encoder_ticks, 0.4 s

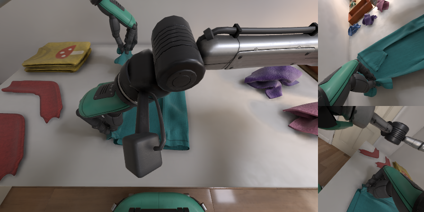R joints 119 31 -88 128 88 -46 16, 362 117 839, 0 16 -99, 9 98 16, 0, tips 13 40 125, 22 50 126, 3 53 127, -12 47 122, -27 49 109. L joints 118 33 -79 69 108 -84 -43, 647 118 879, -1 16 -99, -17 97 16, 0, tips 15 -38 125, 21 -50 126, 6 -51 126, -13 -47 121, -27 -49 110. Torso joints 80. Base. Head 0 32. Camera 247 0 1084, 59 0 -81, 0 -100 0
3403,2404,1052,3502,3047,1524,2234,0,13,40,125,22,50,126,3,53,127,-12,47,122,-27,49,109,3387,2420,1152,2830,3273,1089,1563,0,15,-38,125,21,-50,126,6,-51,126,-13,-47,121,-27,-49,110,80,0,0,2048,2047,2412

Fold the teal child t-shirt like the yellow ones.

3371,2474,1062,3547,3038,1570,2208,0,20,78,105,18,29,115,5,40,120,-12,48,122,-27,50,109,3421,2326,1124,2767,3265,1054,1557,0,20,-77,105,19,-29,116,5,-41,120,-13,-47,121,-27,-49,110,80,0,0,2048,2048,2412
